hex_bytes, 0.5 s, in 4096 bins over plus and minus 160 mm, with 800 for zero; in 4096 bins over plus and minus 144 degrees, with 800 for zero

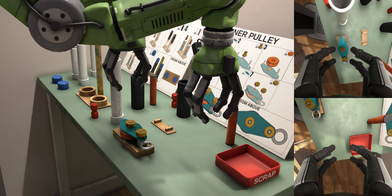R 141 295 624, 0 100 0, 92 0 38, 36, tips 19 -26 147, 18 26 147, -18 26 146, -18 -26 147. L -52 287 786, 0 100 0, 94 0 34, 36, tips 18 26 147, 18 -26 147, -18 -26 147, -18 26 147. Base. Camera 455, 0 39 92, 100 0 0

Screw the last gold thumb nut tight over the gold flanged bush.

done
